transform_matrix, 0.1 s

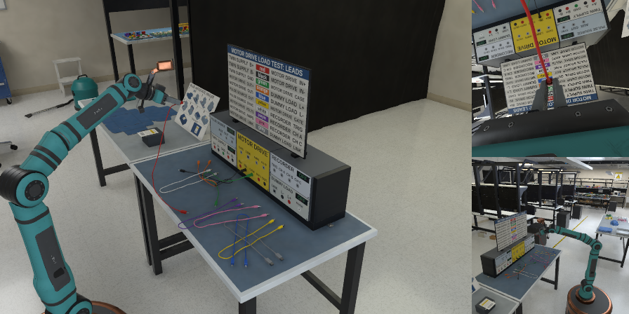R 715 135 503, 87 -13 -47, 15 99 0, 11. Camera -125 -1305 1070, 56 69 -46, 77 -64 -2
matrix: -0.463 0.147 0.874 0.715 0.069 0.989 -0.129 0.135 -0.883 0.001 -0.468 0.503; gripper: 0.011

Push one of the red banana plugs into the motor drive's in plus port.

matrix: -0.489 0.137 0.861 0.730 0.065 0.991 -0.121 0.173 -0.870 -0.003 -0.493 0.436; gripper: 0.000
